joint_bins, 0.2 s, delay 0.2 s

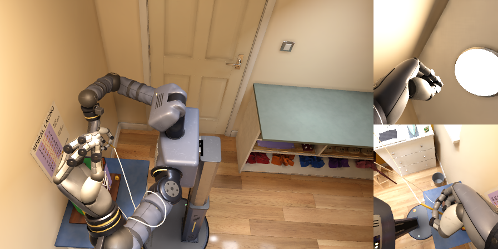R joints 88 24 -57 111 113 -91 52, 322 15 603, -63 2 -78, 50 78 -38, 0, tips 18 37 106, 19 52 108, 7 44 68, -10 42 60, -22 40 54. L joints 119 59 -15 84 106 -41 136, 177 414 1226, -36 -46 81, -93 20 -31, 0, tips 12 -45 123, 22 -49 125, 3 -51 126, -12 -51 122, -27 -53 110. Torso joints 924. Base. Camera 46 649 1600, -4 -61 -79, -100 -3 7

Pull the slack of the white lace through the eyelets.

128 128 128 128 128 128 128 0 128 128 128 128 128 128 128 128 128 128 128 128 128 128 128 128 128 128 128 128 128 128 0 128 128 128 128 128 128 128 128 128 128 128 128 128 128 128 128 128 128 128
